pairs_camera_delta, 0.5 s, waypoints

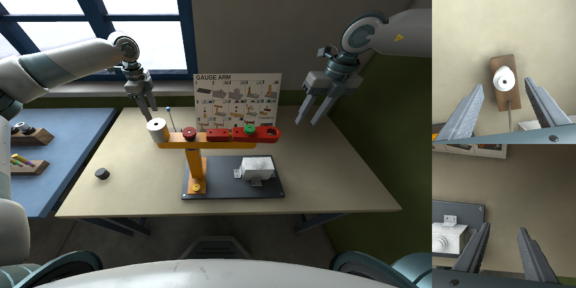R 328 -83 521, 0 64 77, 100 2 -2, 46. L -287 -135 648, 0 64 77, -1 -77 64, 68. Base. Head 0 50. Camera 566, 0 -64 -77

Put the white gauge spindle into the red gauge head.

R: position x=+0 y=+0 z=+0 | L: position x=+0 y=+34 z=+41 rotation rx=+0.0 ry=+0.1 rz=-0.1 | base forward=+0 left=+0 turn_left=+0.0 | head pan=-0.1 tilt=+0.0
